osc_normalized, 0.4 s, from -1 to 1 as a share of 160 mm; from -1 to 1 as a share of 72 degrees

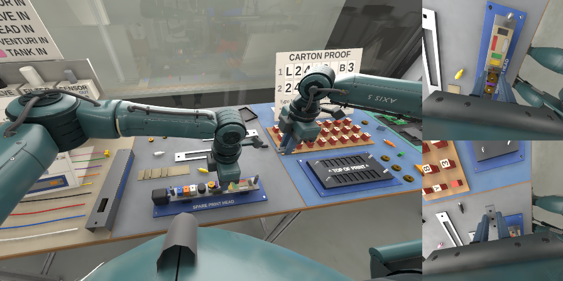R 419 -288 926, 0 0 -100, -100 -1 0, 17. L 359 -81 876, 0 1 -100, -100 -1 0, 27. Base. Head -8 45. Camera 110 -11 1301, 70 -10 -71, -14 -99 0

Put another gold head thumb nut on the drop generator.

[0.000, 0.000, 0.000, 0.000, 0.000, 0.000, 1.00, 0.004, -0.001, 0.070, 0.000, -0.003, 0.084, 0.52, 0.000, 0.000, 0.000, 0.000, 0.000]
